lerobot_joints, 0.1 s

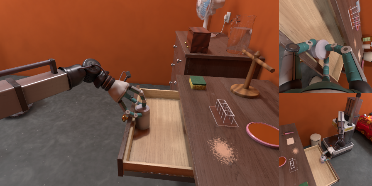R joints -55 118 118 -51 -62 129, 638 554 -5, 83 -1 -56, 27 -87 42, 41, tips 0 -37 146, 7 4 141, -34 23 146. Torso joints 413. Camera 678 -45 388, -8 87 -48, 99 10 2
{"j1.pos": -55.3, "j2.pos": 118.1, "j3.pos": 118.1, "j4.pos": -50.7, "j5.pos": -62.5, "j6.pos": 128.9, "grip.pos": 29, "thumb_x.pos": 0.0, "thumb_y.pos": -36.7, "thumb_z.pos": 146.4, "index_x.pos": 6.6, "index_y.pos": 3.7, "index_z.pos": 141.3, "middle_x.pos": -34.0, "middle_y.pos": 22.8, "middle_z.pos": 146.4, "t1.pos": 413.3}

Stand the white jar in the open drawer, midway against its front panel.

{"j1.pos": -55.3, "j2.pos": 118.0, "j3.pos": 118.0, "j4.pos": -50.6, "j5.pos": -62.5, "j6.pos": 128.9, "grip.pos": 29, "thumb_x.pos": 0.0, "thumb_y.pos": -37.5, "thumb_z.pos": 146.3, "index_x.pos": 7.4, "index_y.pos": 3.6, "index_z.pos": 141.0, "middle_x.pos": -35.1, "middle_y.pos": 21.9, "middle_z.pos": 146.3, "t1.pos": 413.6}
